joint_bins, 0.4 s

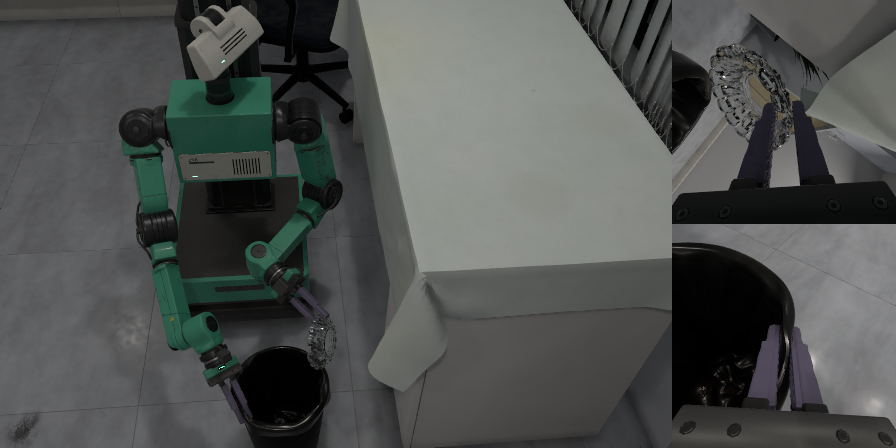R joints 32 -2 -20 38 -134 20 -43, 635 24 242, 71 40 -59, 49 -87 -1, 9. L joints -6 15 -39 97 -75 -79 47, 466 216 378, 76 63 -15, -33 58 75, 17. Torso joints 247. Camera 1370 165 1631, -69 6 -72, 8 100 1

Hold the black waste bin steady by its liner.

128 128 128 128 128 128 128 1 119 122 148 156 163 137 137 0 128
